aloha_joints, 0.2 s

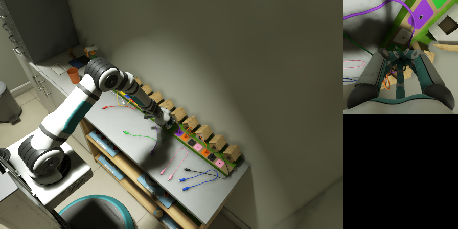R joints 1 52 101 68 -11 -52, 710 -58 74, 51 -19 -84, 79 -29 54, 9, tips 0 -12 145, 11 -3 145, 9 9 145, -8 9 145, -11 -4 145. Torso joints 774. Base. Camera 17 -603 1203, 51 39 -77, 66 -75 6
[0.022, 0.906, 1.761, 1.189, -0.190, -0.902, 0.06, 0.000, -0.012, 0.145, 0.011, -0.003, 0.145, 0.009, 0.009, 0.145, -0.008, 0.009, 0.145, -0.011, -0.004, 0.145, 0.774, 0.000, 0.000, 0.000]

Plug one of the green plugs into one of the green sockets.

[0.022, 0.905, 1.762, 1.188, -0.190, -0.901, 0.00, 0.000, -0.011, 0.145, 0.009, -0.003, 0.144, 0.006, 0.007, 0.143, -0.005, 0.006, 0.143, -0.009, -0.003, 0.144, 0.774, 0.000, 0.000, 0.000]
